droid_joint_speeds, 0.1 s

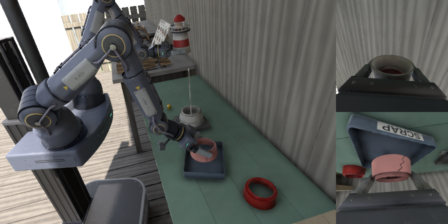R joints -13 60 -17 107 -4 -33 -6, 588 -133 94, 73 15 -67, -20 98 0, 103. L joints 32 25 0 121 -42 -62 2, 554 357 356, 100 -8 1, 8 100 0, 96. Torso joints 535. Base. Camera 504 -783 661, -5 85 -52, 99 0 -10

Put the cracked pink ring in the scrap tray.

[0.15, 0.35, 0.04, -0.16, -0.04, -0.25, 0.02, 0.11, 0.00, 0.00, 0.00, 0.00, 0.00, 0.00, 0.00, 0.22, 0.000, 0.000, 0.000, 0.00]
